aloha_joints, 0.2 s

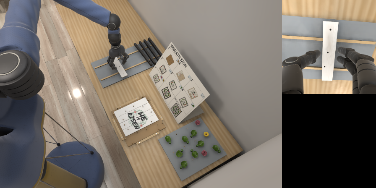R joints 93 -9 126 110 56 -9 60, 570 -524 55, -1 1 -100, -38 92 1, 49, tips 0 -36 177, 15 34 178, -15 35 178. Torso joints 850. Base. Camera -342 -615 1187, 50 -3 -87, -9 -100 -2
[1.615, -0.151, 2.191, 1.922, 0.982, -0.150, 1.040, 0.32, 0.000, -0.036, 0.177, 0.015, 0.034, 0.178, -0.015, 0.035, 0.178, 0.850, 0.000, 0.000, 0.000]

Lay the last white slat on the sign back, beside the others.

[1.589, -0.145, 2.204, 1.900, 0.971, -0.168, 1.053, 0.32, 0.000, -0.036, 0.177, 0.015, 0.034, 0.178, -0.015, 0.035, 0.178, 0.849, 0.000, 0.000, 0.000]
